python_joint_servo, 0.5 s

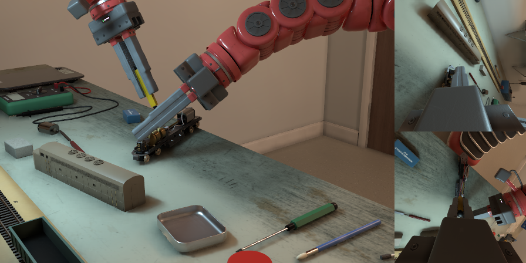R joints 7 28 10 -4 16 -30 123, 597 -264 943, -21 39 -90, -42 79 44, 10. L joints -28 9 -10 15 -49 -13 110, 654 -185 899, 79 -22 -57, 43 -45 78, 0. Torso joints 830. Camera 991 447 1140, -54 -78 -32, -82 58 -3
right.servo_j([0.126, 0.495, 0.166, -0.069, 0.285, -0.531, 2.143])
right.gripper.move(0.010)
left.servo_j([-0.485, 0.155, -0.174, 0.255, -0.848, -0.218, 1.922])
left.gripper.move(0.000)
torso.move(0.830)

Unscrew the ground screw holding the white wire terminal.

right.servo_j([0.120, 0.503, 0.170, -0.081, 0.278, -0.522, 2.136])
right.gripper.move(0.001)
left.servo_j([-0.484, 0.156, -0.174, 0.254, -0.845, -0.219, 1.921])
